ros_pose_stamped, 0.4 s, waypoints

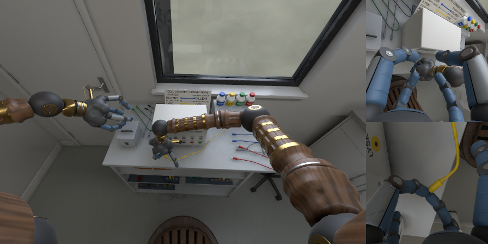R 552 130 898, 4 6 -100, -77 63 1, 0, tips 0 -8 162, 116 0 177, 0 10 163, -116 0 177. L 586 283 1222, 47 -54 -70, 65 -32 69, 56, tips 0 38 179, 37 0 178, 0 -38 179, -38 0 179. Base. Head 0 50. Camera 114 6 1742, 64 0 -77, 0 -100 0
right_pose: {position: {x: 0.5523, y: 0.1304, z: 0.8983}, orientation: {x: -0.428, y: 0.903, z: 0.021, w: 0.032}}
right_gripper: {position: 0.0000}
right_thumb: {thumb_x: 0.0000, thumb_y: -0.0079, thumb_z: 0.1624}
right_index: {index_x: 0.1156, index_y: 0.0001, index_z: 0.1770}
right_middle: {middle_x: -0.0004, middle_y: 0.0103, middle_z: 0.1625}
right_ring: {ring_x: -0.1156, ring_y: 0.0003, ring_z: 0.1771}
left_pose: {position: {x: 0.5861, y: 0.2827, z: 1.2224}, orientation: {x: 0.809, y: 0.440, z: 0.086, w: 0.380}}
left_gripper: {position: 0.0559}
left_thumb: {thumb_x: 0.0000, thumb_y: 0.0377, thumb_z: 0.1788}
left_index: {index_x: 0.0370, index_y: 0.0003, index_z: 0.1783}
left_middle: {middle_x: 0.0003, middle_y: -0.0379, middle_z: 0.1786}
left_ring: {ring_x: -0.0377, ring_y: 0.0002, ring_z: 0.1789}
base: {forward: 0.0000, left: 0.0000, turn_left: 0.000}
head: {pan: 0.001, tilt: 0.874}

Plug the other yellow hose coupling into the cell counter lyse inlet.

right_pose: {position: {x: 0.5343, y: 0.0854, z: 0.9215}, orientation: {x: -0.305, y: 0.945, z: 0.084, w: 0.085}}
right_thumb: {thumb_x: 0.0000, thumb_y: 0.0086, thumb_z: 0.1468}
right_index: {index_x: 0.1157, index_y: 0.0001, index_z: 0.1768}
right_middle: {middle_x: 0.0006, middle_y: -0.0156, middle_z: 0.1380}
right_ring: {ring_x: -0.1152, ring_y: 0.0003, ring_z: 0.1773}
left_pose: {position: {x: 0.5859, y: 0.2814, z: 1.2229}, orientation: {x: 0.809, y: 0.440, z: 0.087, w: 0.380}}
left_gripper: {position: 0.0562}
left_thumb: {thumb_x: 0.0000, thumb_y: 0.0378, thumb_z: 0.1787}
left_index: {index_x: 0.0373, index_y: 0.0003, index_z: 0.1784}
left_middle: {middle_x: 0.0003, middle_y: -0.0382, middle_z: 0.1787}
left_ring: {ring_x: -0.0375, ring_y: 0.0002, ring_z: 0.1785}
base: {forward: 0.0000, left: -0.0002, turn_left: 0.000}
